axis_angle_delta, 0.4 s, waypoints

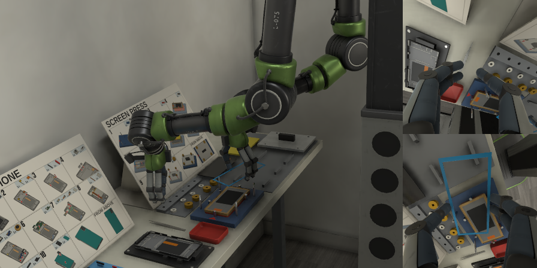R 336 -31 882, -3 -9 -100, -93 36 0, 70, tips 0 -43 145, 12 43 147, -12 44 147. L 465 207 893, 0 0 -100, 31 -95 0, 23, tips 0 21 146, 12 -20 147, -12 -20 147. Base. Camera -354 1346 1599, 47 -80 -36, -87 -48 -8

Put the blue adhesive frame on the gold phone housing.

right position: -0.1 7.6 -1.4; rotation: -0.05 0.01 1.00 18.5; gripper: 5.5; thumb: 0.0 0.3 0.0; index: 0.0 -0.1 0.0; middle: 0.0 -0.1 0.0
left position: 0.0 0.0 0.0; rotation: 0.34 0.27 -0.90 0.3; gripper: 2.2; thumb: 0.0 -0.2 0.0; index: 0.0 0.0 0.0; middle: 0.0 0.0 0.0
base: 0.0 0.0 0.0
